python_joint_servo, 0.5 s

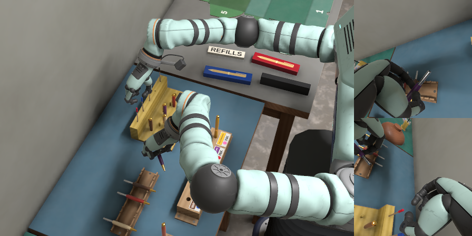R joints 84 31 -39 71 98 -92 24, 629 -23 1005, -1 0 -100, 61 79 -1, 7, tips 14 25 90, 15 54 92, 6 36 63. L joints 113 49 -98 106 103 -99 151, 541 109 953, -1 -7 -100, -80 -59 5, 1, tips 15 -29 90, 16 -47 91, 5 -37 54. Torso joints 202. Base. Camera 319 777 1999, 15 -60 -78, -97 -24 0
right.servo_j([1.469, 0.535, -0.684, 1.237, 1.711, -1.610, 0.412])
right.gripper.move(0.007)
right.move_thumb(0.014, 0.025, 0.090)
right.move_index(0.015, 0.054, 0.092)
right.move_middle(0.006, 0.036, 0.063)
left.servo_j([1.976, 0.852, -1.709, 1.849, 1.793, -1.732, 2.640])
left.gripper.move(0.001)
left.move_thumb(0.015, -0.029, 0.090)
left.move_index(0.016, -0.047, 0.091)
left.move_middle(0.005, -0.037, 0.054)
torso.move(0.202)
base.move(0.000, 0.000, 0.000)

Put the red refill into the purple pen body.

right.servo_j([1.447, 0.484, -0.693, 1.168, 1.642, -1.540, 0.344])
right.gripper.move(0.008)
right.move_index(0.015, 0.054, 0.091)
left.servo_j([1.714, 1.168, -1.474, 2.218, 1.205, -1.208, 2.198])
left.gripper.move(0.000)
left.move_thumb(0.015, -0.032, 0.088)
left.move_index(0.016, -0.045, 0.090)
